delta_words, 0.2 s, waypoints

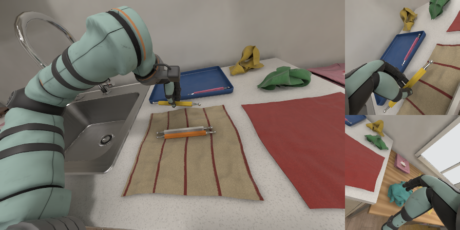R 401 72 -52, 0 100 0, 50 0 87, 81, tips 13 -10 103, 18 89 104, 3 90 105. L -33 189 290, 0 100 0, -38 0 -93, 10, tips 13 -28 104, 18 -50 105, 4 -50 105. Base. Head 32 20. Camera 1157, -13 63 77, 98 21 0

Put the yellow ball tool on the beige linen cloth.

R tipaway 0 L right 5 near 21 ccw 6 close 10t501494498i500503499m500502499 B500500500 E499501
